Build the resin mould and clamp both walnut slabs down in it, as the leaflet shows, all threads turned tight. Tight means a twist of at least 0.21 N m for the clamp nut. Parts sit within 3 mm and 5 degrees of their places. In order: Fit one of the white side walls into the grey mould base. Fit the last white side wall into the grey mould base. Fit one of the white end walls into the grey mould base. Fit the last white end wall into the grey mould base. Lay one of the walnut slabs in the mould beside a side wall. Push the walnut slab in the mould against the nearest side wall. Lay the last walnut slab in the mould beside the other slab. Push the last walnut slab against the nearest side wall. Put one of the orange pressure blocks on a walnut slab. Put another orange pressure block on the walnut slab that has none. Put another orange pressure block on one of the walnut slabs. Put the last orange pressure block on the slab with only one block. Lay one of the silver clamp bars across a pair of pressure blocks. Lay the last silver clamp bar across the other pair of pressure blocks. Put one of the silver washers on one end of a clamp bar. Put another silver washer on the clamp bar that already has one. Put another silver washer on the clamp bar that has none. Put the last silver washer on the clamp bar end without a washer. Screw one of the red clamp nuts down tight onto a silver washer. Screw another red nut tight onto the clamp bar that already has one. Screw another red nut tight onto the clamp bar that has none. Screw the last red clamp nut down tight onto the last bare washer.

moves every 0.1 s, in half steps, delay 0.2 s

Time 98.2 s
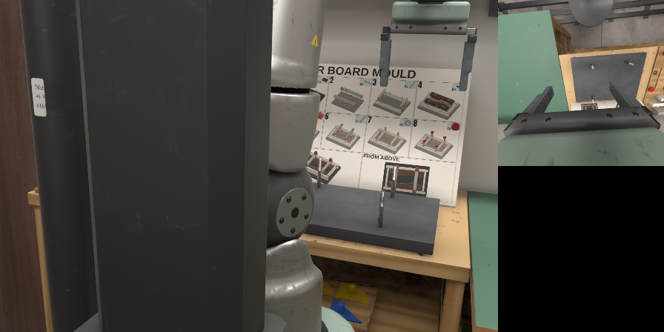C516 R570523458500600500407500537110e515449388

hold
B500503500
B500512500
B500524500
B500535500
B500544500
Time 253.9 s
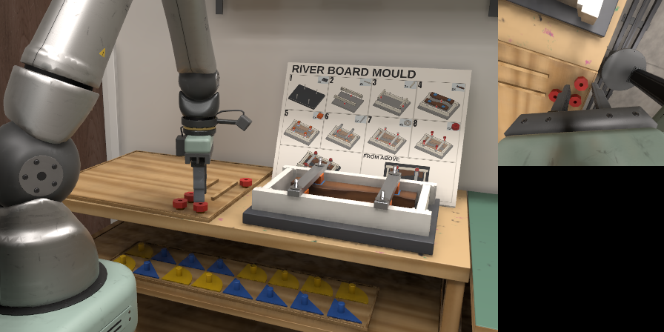C516 R476584493500600500501500400041e465458433

R499522497
R500518500
R500508500
R500502500
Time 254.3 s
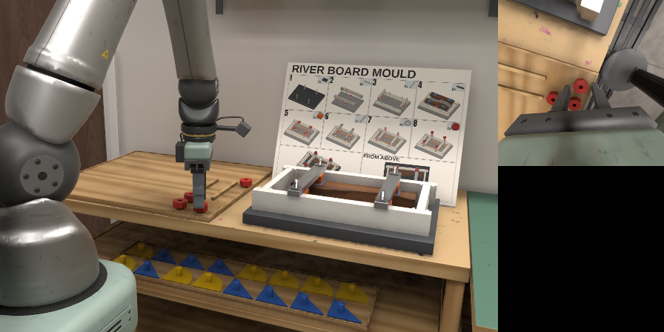C516 R476588492500600500501500400041e467460435

hold
R502500501500500500460
R500500500
hold
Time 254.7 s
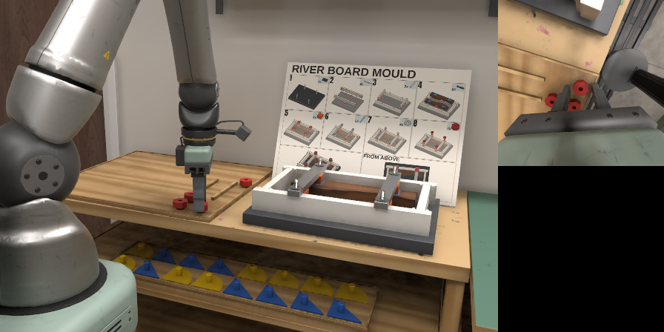C516 R476589492500600500501500400041e467460436

hold
hold
hold
R504482500
R514462503500498500500
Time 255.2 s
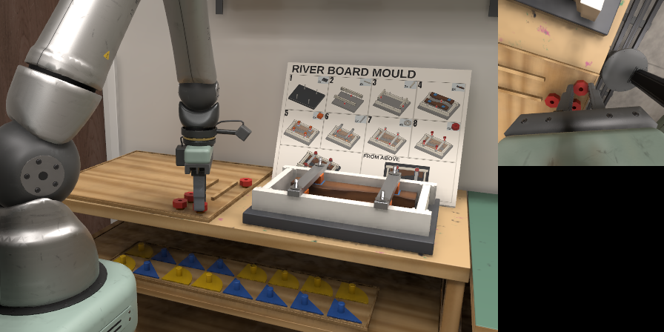C516 R476589492500600500501500400028e467460436

R541446507500496500500
R571440509500494500500
R592442513500492500500
R605446515500490500500
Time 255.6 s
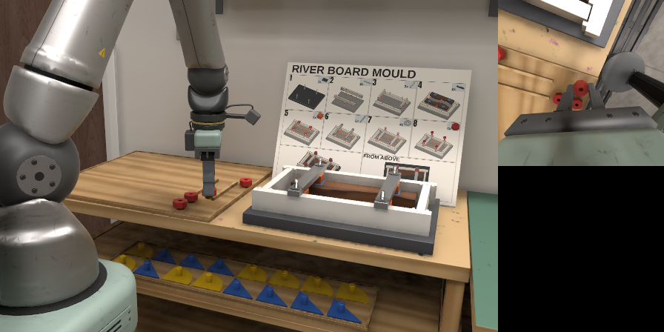C516 R485578494500600500504500400028e466458430

R611452516500488500500
R613454517500488500500
R613460517500490500500
R615464516500490500500
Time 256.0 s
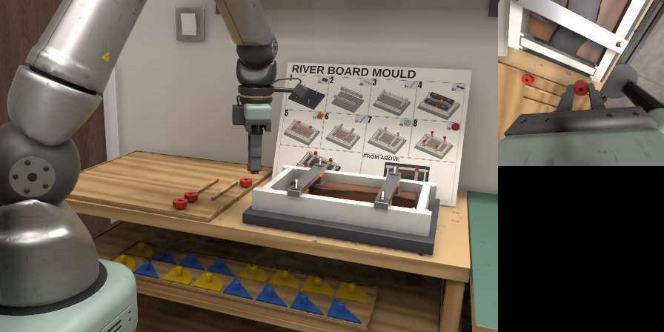C516 R509566497499600500513500401028e475461428

R617468517501490498500
R617474517499488497500
R619482518499488497500
R621490519500490500500
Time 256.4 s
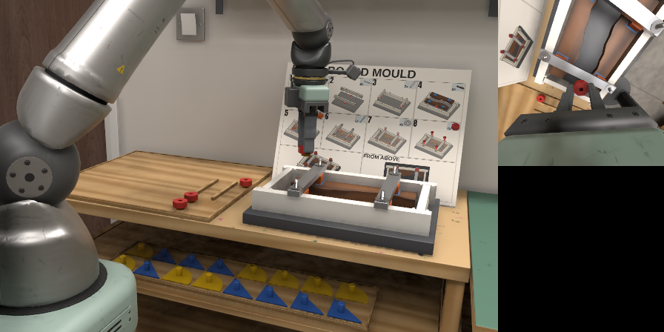C516 R535559501500600500521500402028e488470430

R622496517500490500500
R619500518501488498500
R605506518501490498500
R591512515501492498500
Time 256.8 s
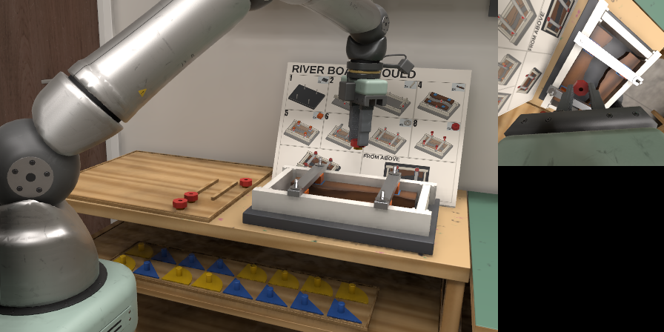C516 R562557505499600500530500404028e502488439

R560520510501494498500
R529526506
R510518503
R504510502
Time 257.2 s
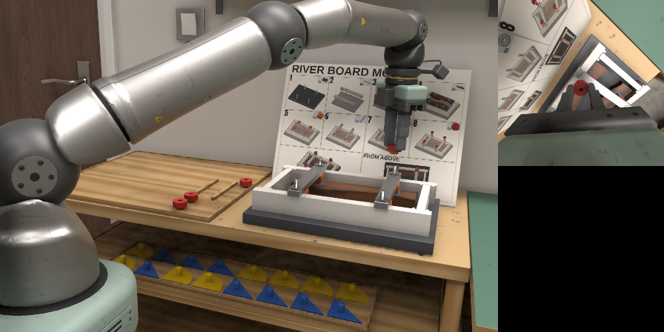C516 R576561506499600500534500406028e508505447

hold
R500502500
hold
hold
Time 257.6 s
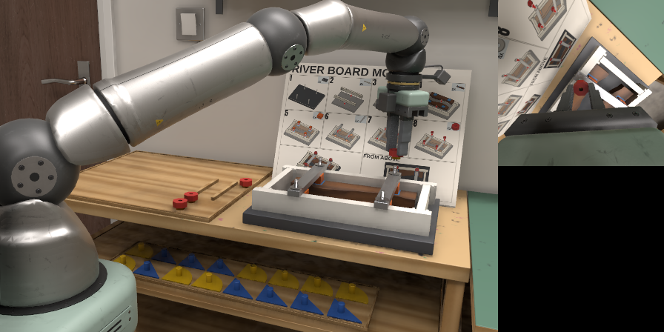C516 R577563507500600500534500406028e509506447

R499502502
R499504502
R500508500
R500510500
R500512500
R500512500
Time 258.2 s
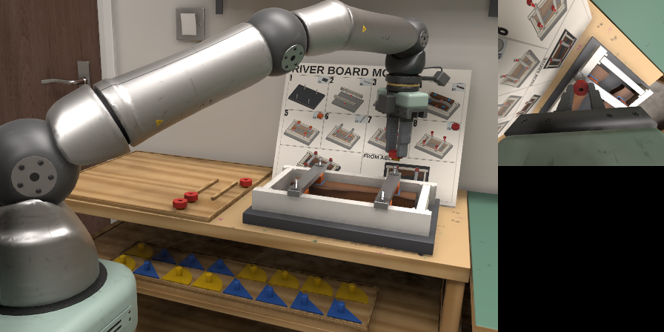C516 R577564507500600500534500406028e509506447

R500510500
R500510500
R500510500
R500510500
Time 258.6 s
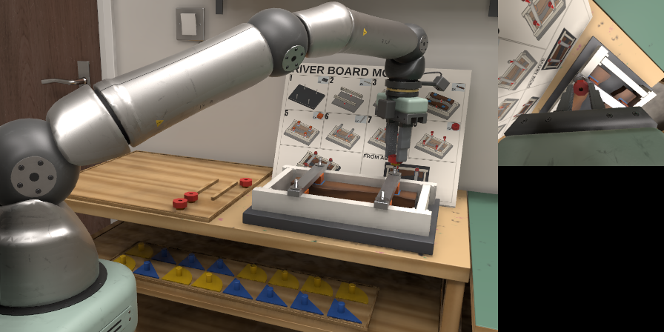C516 R577566507500600500534500406028e509506447

R500512500
R500512500
R500510500
hold
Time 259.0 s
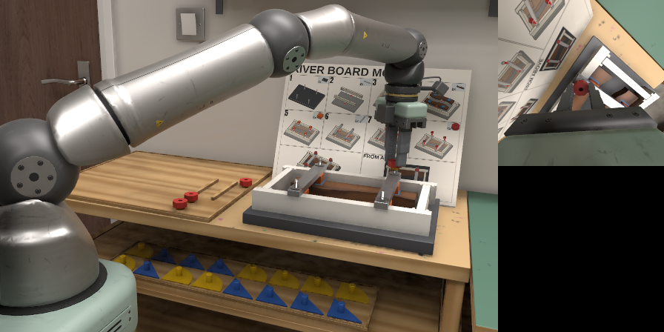C516 R577569507500600500534500406028e509507446

R500506500500498500500
hold
hold
R500506500500548500500
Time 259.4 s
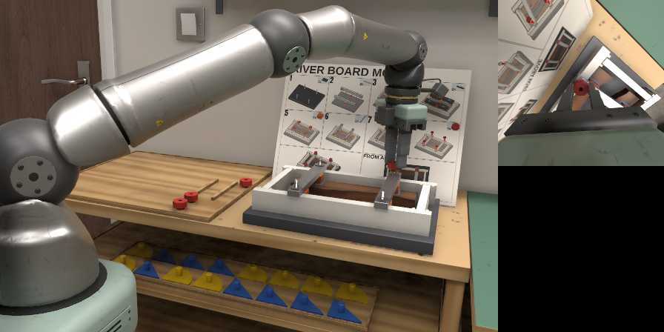C516 R577569507500600500534500406028e509507446

R500506500500598500500
R499506502500612500500
R499506502500614500500
R500506500500614500500
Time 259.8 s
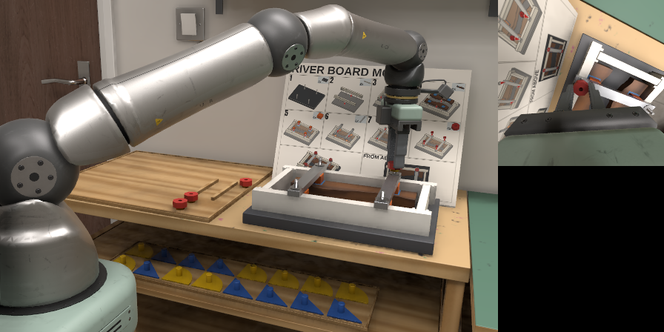C516 R577569507500600500487500401028e508506448

R500506500500614500500
R500506500500614500500
R500506500500614500500
R500506500499614502500
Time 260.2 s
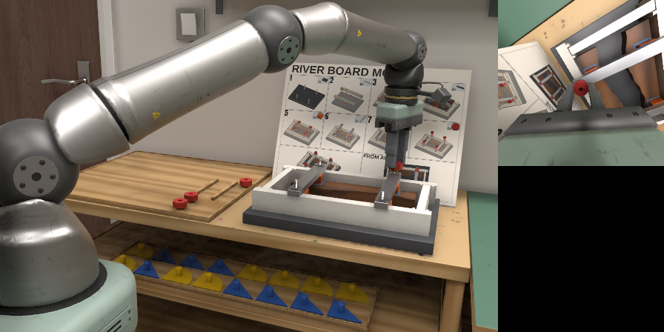C516 R577569507500600500416500446028e506505450

R500506500499614502500
R500506500500614500500
R500506500499614502500e500504504
R500506500499614502500
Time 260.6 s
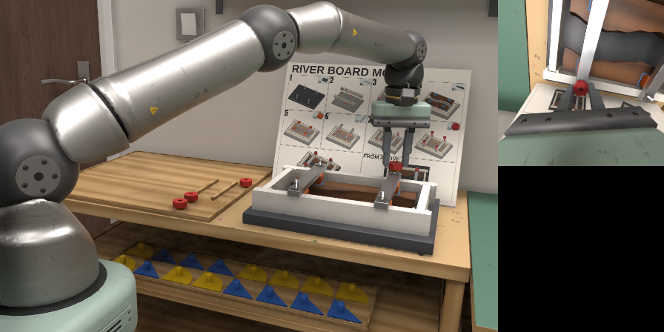C516 R577569507500600500405500530028e505505452

R500506500500614500500
R500506500500614500500
R500506500500614500500
R500506500500614500500
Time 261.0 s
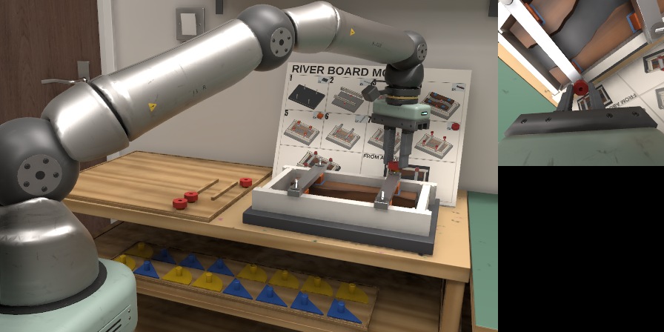C516 R577570507500600500462500592028e504505454

R500506500500614500500
R500506500500614500500
R500506500500614500500
R500506500500614500500
